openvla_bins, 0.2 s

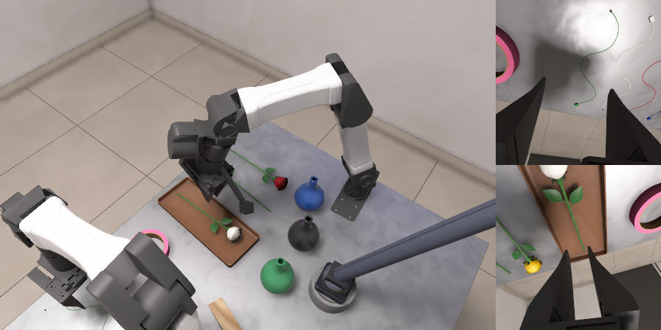R -83 72 889, -30 49 82, -67 50 -55, 23. L -302 249 768, -3 64 76, -55 63 -55, 75. Camera 864, 3 -62 -78

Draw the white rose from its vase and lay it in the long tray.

128 127 126 128 128 128 77 128 128 128 128 128 128 255
